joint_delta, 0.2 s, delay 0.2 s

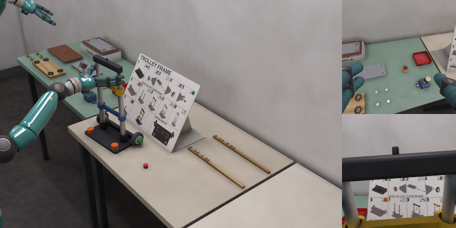R joints 31 48 -20 110 1 -29 142, 625 -232 1066, 96 27 0, 27 -96 -1, 126, tips 0 -86 139, 12 84 141, -12 84 140. L joints 49 55 -1 120 50 -97 122, 539 298 1143, 77 -9 -63, -11 -99 0, 105, tips 0 62 146, 12 -60 146, -12 -60 146. Torso joints 484. Base. Camera 119 -1743 1823, 39 76 -52, 89 -46 -1

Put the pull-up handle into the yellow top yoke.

R499499501500501501501500t500492494i500507495m500507495 L500500501501500500500501t500501500i500501500m500501500 B500500500
